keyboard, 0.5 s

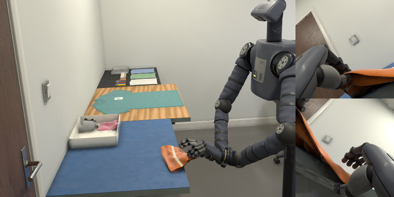R 142 752 1690, -97 18 -18, -18 -98 -3, 50, tips 15 14 124, 21 79 125, 4 79 126, -13 79 122, -28 82 109. L 158 685 1520, -94 34 4, 34 94 -1, 0, tips 15 -37 125, 20 -52 126, 4 -51 126, -12 -47 122, -28 -49 109. Base. Camera 748, -1 26 97, 100 6 0

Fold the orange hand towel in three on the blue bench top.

R> d8 r23
